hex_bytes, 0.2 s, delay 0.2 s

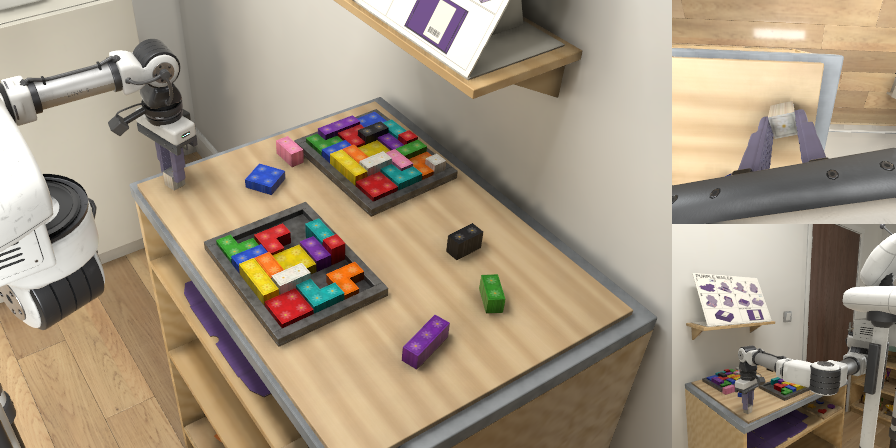R -299 908 1199, 0 100 0, -74 0 67, 26. Base. Camera 953, 0 65 76, 100 0 0

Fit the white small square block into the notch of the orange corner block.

7F067773A8007FE855DD3800800800
